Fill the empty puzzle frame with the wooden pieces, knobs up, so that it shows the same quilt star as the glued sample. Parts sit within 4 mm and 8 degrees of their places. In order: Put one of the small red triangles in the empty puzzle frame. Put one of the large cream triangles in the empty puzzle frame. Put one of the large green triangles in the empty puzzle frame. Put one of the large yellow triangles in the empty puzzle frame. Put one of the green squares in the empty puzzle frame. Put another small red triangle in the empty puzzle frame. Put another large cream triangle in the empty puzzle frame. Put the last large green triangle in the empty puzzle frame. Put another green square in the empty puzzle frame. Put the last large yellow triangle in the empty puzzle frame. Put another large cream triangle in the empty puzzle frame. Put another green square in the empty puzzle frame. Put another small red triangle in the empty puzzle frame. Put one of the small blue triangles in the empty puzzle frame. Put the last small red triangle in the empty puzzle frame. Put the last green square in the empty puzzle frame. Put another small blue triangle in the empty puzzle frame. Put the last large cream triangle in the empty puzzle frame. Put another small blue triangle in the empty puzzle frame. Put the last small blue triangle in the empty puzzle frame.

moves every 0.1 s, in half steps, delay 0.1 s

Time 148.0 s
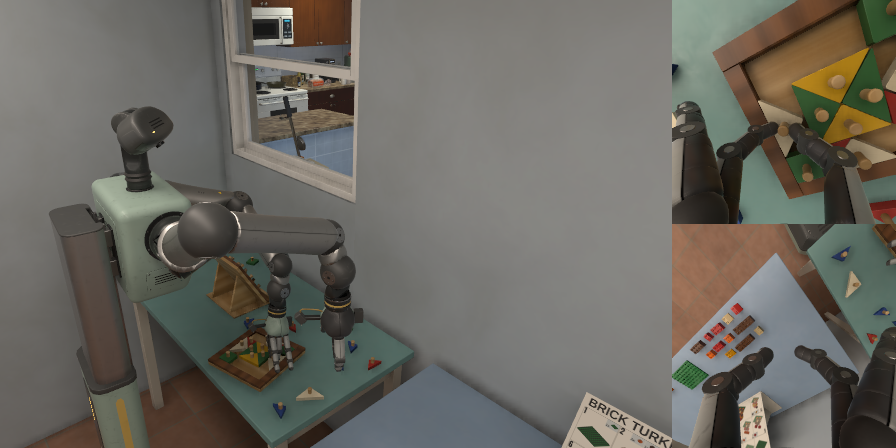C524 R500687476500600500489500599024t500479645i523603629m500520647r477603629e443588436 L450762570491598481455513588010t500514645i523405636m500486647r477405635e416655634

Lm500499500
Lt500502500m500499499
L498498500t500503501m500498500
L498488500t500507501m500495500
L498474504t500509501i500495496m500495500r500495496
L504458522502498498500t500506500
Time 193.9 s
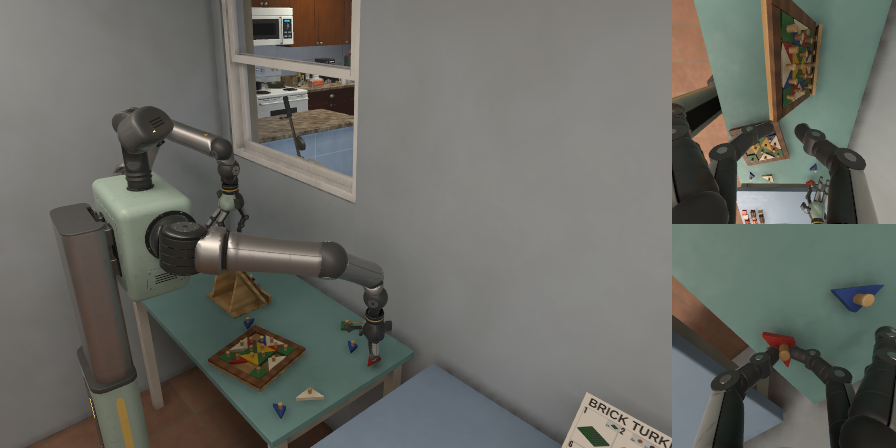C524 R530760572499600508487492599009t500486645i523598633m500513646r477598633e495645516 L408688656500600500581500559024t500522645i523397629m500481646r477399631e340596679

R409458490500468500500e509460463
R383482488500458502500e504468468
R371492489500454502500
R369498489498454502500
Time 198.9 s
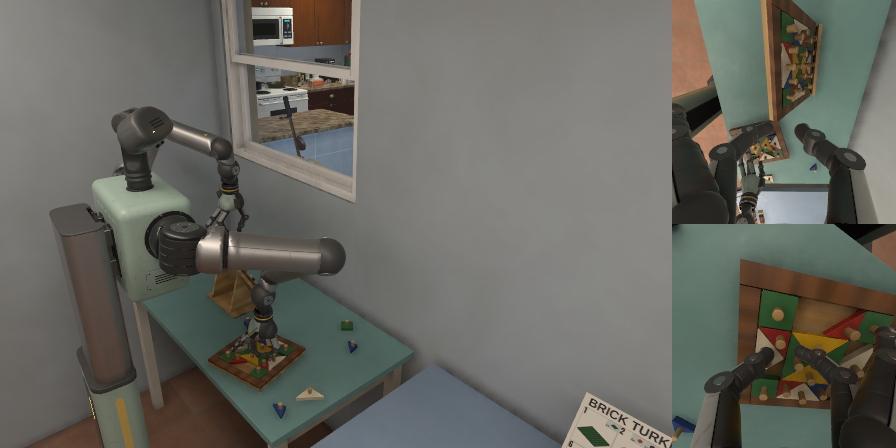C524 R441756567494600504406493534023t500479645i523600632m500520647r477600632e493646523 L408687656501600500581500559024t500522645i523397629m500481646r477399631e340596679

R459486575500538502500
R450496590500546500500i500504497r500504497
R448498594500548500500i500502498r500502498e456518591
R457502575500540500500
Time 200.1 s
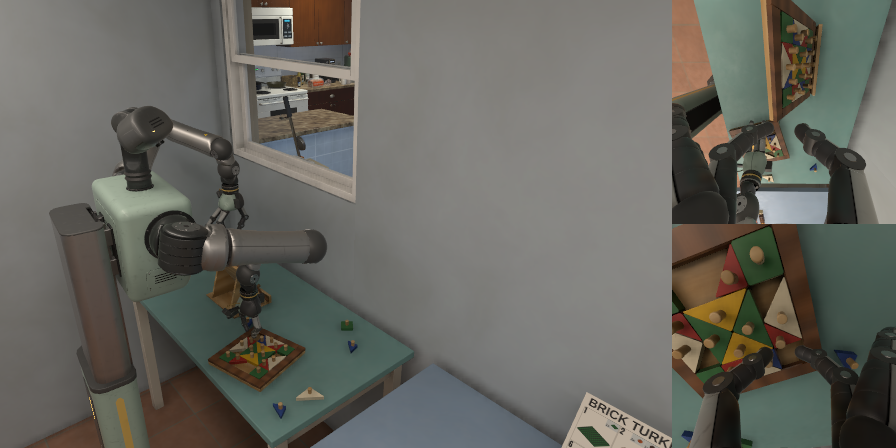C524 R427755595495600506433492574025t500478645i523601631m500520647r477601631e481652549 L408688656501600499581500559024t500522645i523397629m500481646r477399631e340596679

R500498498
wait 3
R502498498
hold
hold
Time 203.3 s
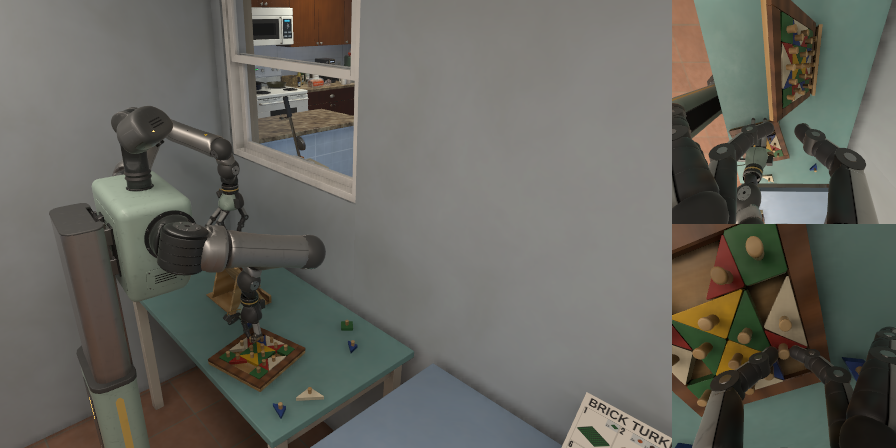C524 R427761595495600506433492574011t500485646i523600631m500514647r477600631e480656548 L407688656501600499581500559024t500522645i523397629m500481646r477399631e340596679

Rt500502498i500500499m500495497r500500499
Ri500499501r500499501
hold
Rt500503499m500496499
Ri500500499m500497499r500500499
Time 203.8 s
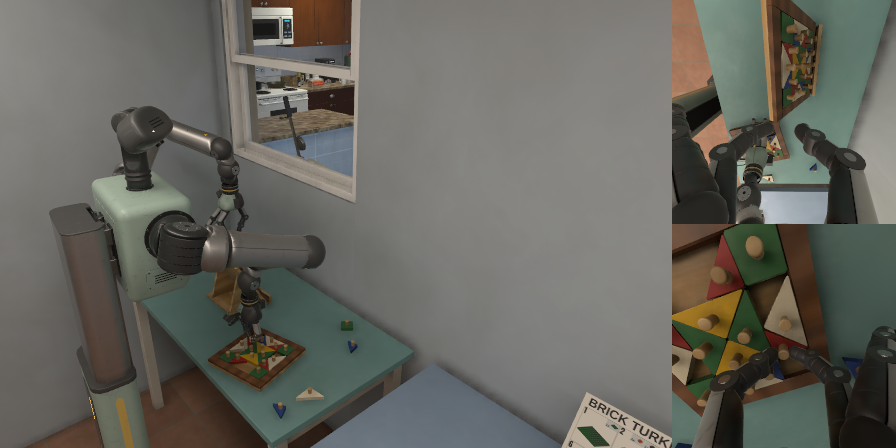C524 R427761595495600506433492574010t500485645i523598633m500512647r477598633e480656548 L407688656501600499581500559024t500522645i523397629m500481646r477399631e340596679

hold
hold
R500500496500502500500i500497502m500496498r500497502
R500500496500504500500
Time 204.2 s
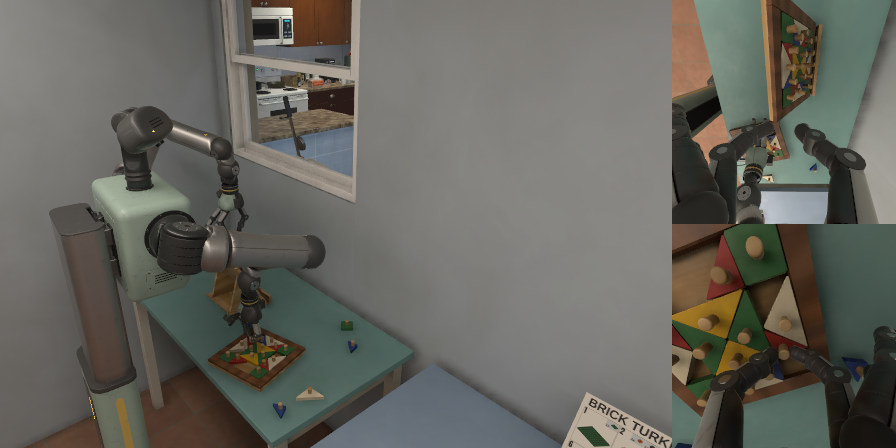C524 R427761595495600506433492574010t500485645i523597633m500513647r477597633e480656548 L407688656501600499581500559024t500522645i523397629m500481646r477399631e340596679

R500498496500504500500
hold
R500498496500502500500
hold
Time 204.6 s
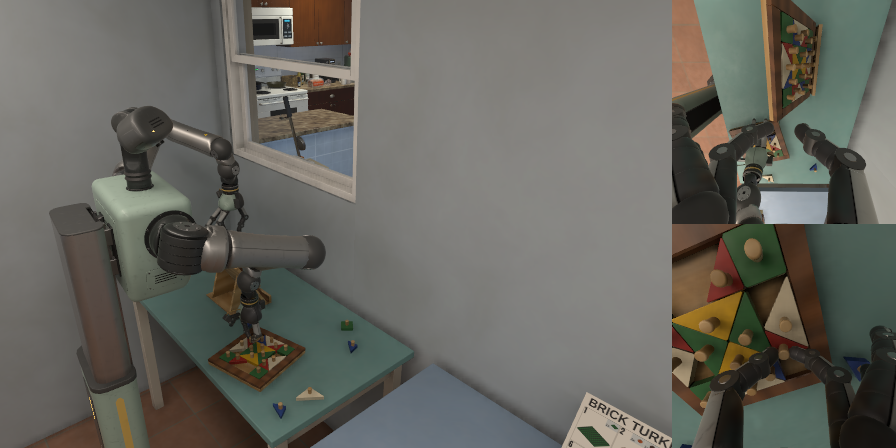C524 R427761595495600506435492576010t500485645i523595635m500513646r477595635e480656548 L407688656501600499581500559024t500522645i523397629m500481646r477399631e340596679

hold
hold
Rt500501500m500498500
R498500498t500501500m500499500
Rt500499500m500501500
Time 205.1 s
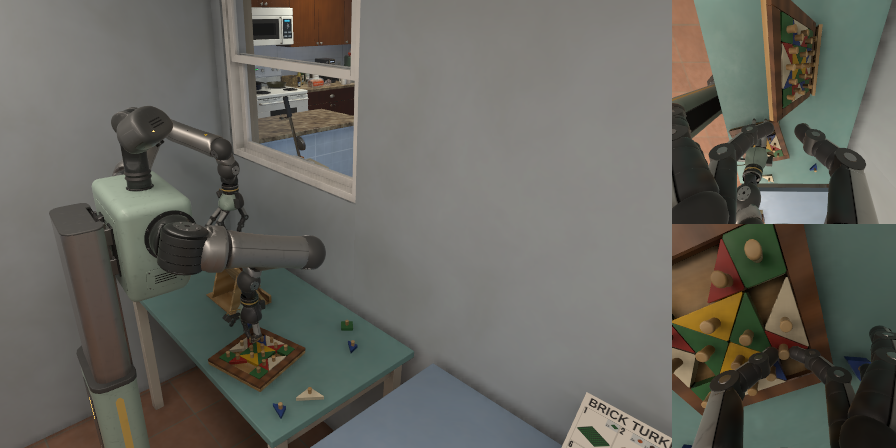C524 R427761594495600506436492576011t500485645i523595635m500513647r477595635e480656548 L407688656501600499581500559024t500522645i523397629m500481646r477399631e340596679

hold
Rt500498500m500501500
R500496498m500502500
R502486498t500495500i500501500m500505500r500501500
R506474500i500504497r500504497
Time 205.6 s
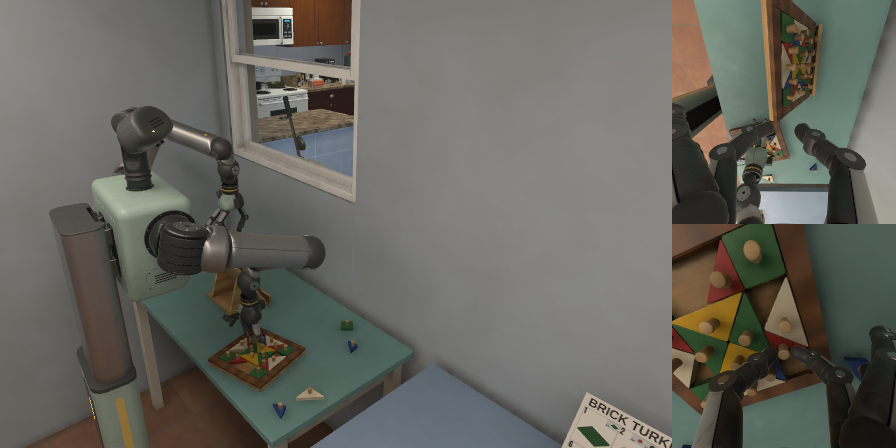C524 R427761594495600506436492576014t500483645i523595635m500515647r477595635e480656548 L407688656501600499581500559024t500522645i523397629m500481646r477399631e340596679

R522464504502500498500i500506496m500504500r500506496
R545460513502498498500i500505496r500505496e517460491
R576474525504496496500i500504497r500504496e521462483
R603490535506494494500i500502498r500502498e520472475
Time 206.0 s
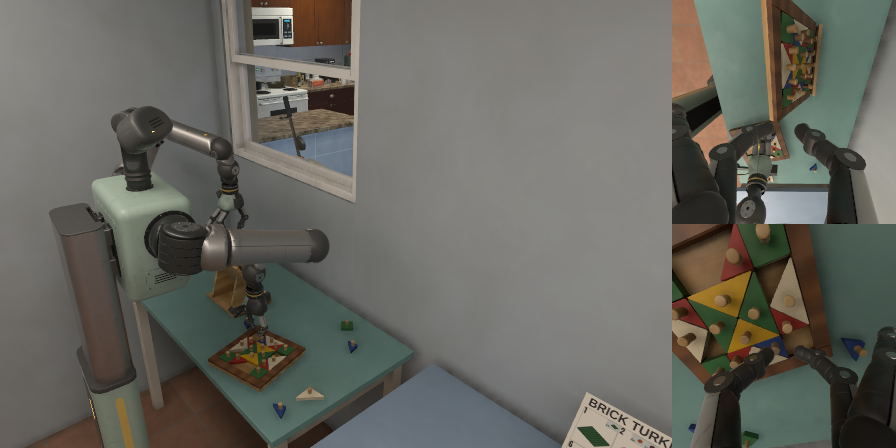C524 R434754597496600507435492575023t500479645i523600631m500520647r477600631e483650546 L407688656501600499581500559024t500522645i523397629m500481646r477399631e340596679

R617498538504492496500e516478477
R623500542506492494500e513478483
R621500540506494494500i500503497
R621498540506494494500i500503498
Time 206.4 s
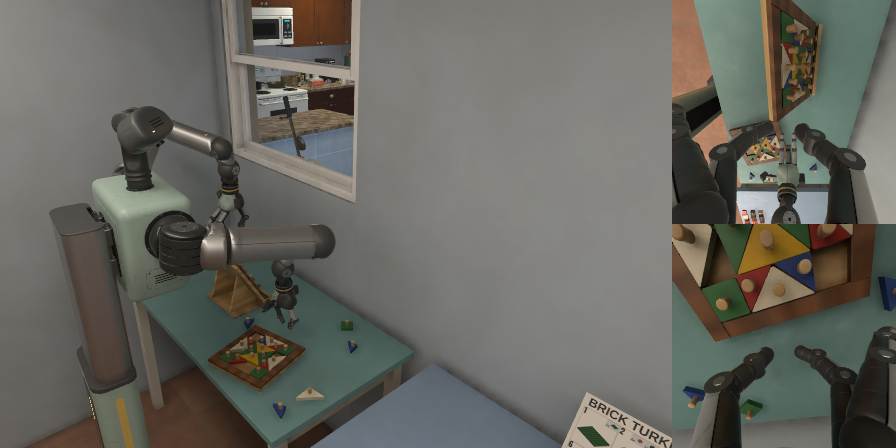C524 R457754605499599510431492572023t500479645i523599632m500520647r477602629e487645541 L408688656501600500581500559024t500522645i523397629m500481646r477399631e340596679

R621498540508492493500
R623498540508492493500i500503497
R621498540506492494500e489498521
R619498542506494494500i500501499e482504531
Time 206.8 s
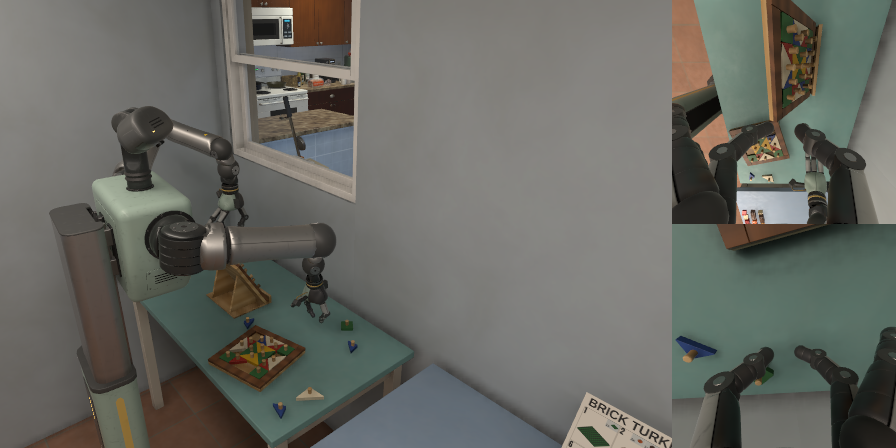C524 R487754616503599515426492567023t500479645i523602630m500520647r477602629e487643541 L407688656501600500581500559024t500522645i523397629m500481646r477399631e340596679

R607506537506494494500e475512538
R588516528506494494500
R557518518
R526520506502498498500
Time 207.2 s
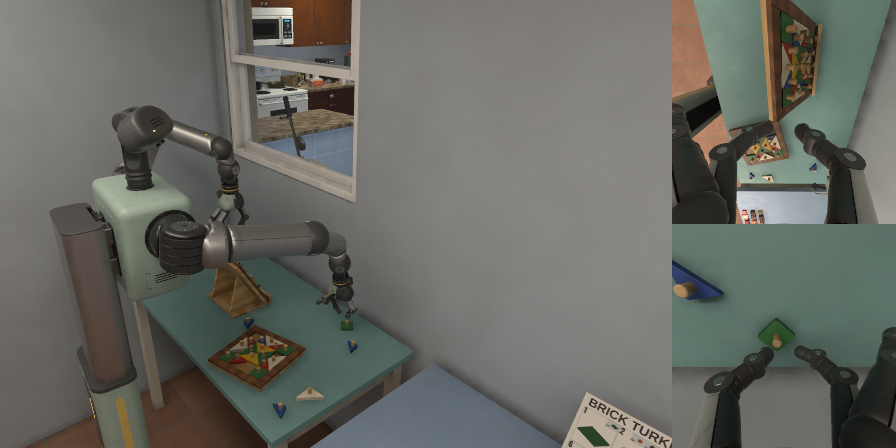C524 R509756624506598519423492563023t500479645i523603629m500520647r477602629e483645548 L408688656501600500581500559024t500522645i523397629m500481646r477399631e340596679

R508510501
hold
hold
hold
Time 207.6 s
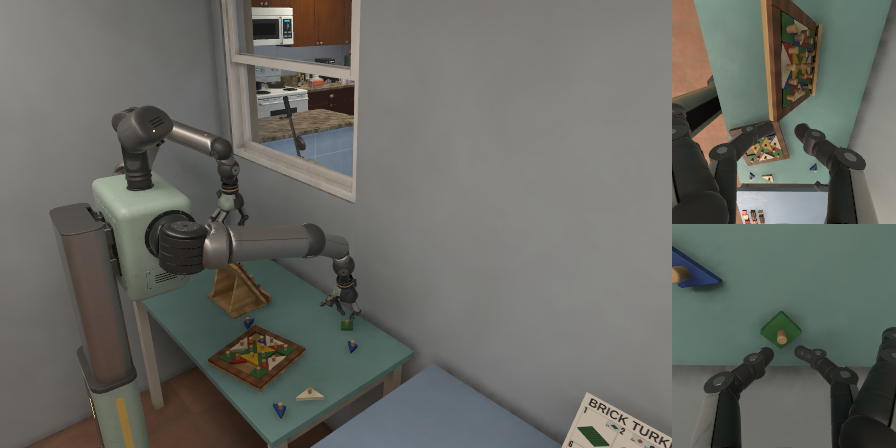C524 R511758625506598519423492563023t500479645i523603629m500520647r477602629e480649551 L407688656501600500581500559024t500522645i523397629m500481646r477399631e340596679

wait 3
R498500496
hold
R498498496
hold
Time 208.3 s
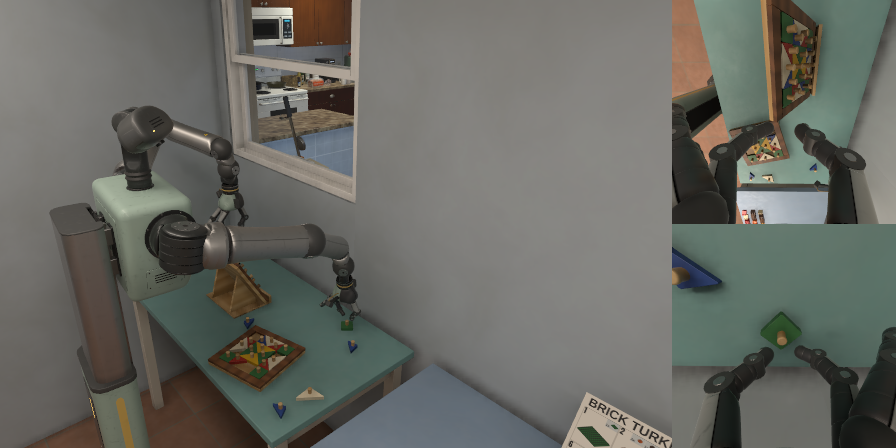C524 R511759625506598519423492563023t500479645i523603629m500520647r477602629e480649551 L407688656501600499581500559024t500522645i523397629m500481646r477399631e340596679

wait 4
R498508496502502500500
R496518494
R496522494500502500500
R498522498
